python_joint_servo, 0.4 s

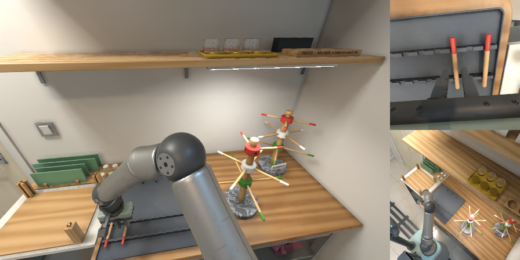R joints -25 39 28 102 -31 44 70, 425 371 63, 9 -1 -100, 0 100 -1, 23. Torso joints 548. Base. Head -9 30. Camera 22 137 724, 85 -13 -51, -15 -99 0
arm.servo_j([-0.430, 0.675, 0.488, 1.784, -0.546, 0.762, 1.218])
arm.gripper.move(0.023)
torso.move(0.548)
base.move(0.000, 0.000, 0.000)
head.move(-0.151, 0.532)

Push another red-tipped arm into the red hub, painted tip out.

arm.servo_j([-0.420, 0.687, 0.496, 1.787, -0.561, 0.745, 1.229])
